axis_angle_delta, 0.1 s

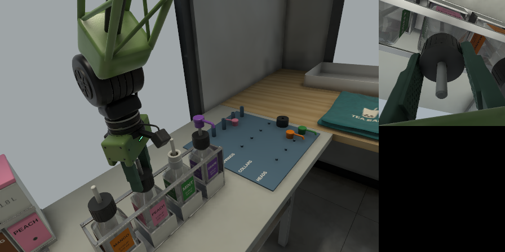R 834 174 166, 0 -1 -100, -73 68 -1, 45. Base. Camera 440 238 500, 78 -39 -49, -51 -85 -13

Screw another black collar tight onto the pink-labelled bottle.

position: 0.0 -0.1 0.0; rotation: 0.00 0.00 -1.00 11.0; gripper: 3.7
base: 0.0 0.0 0.0
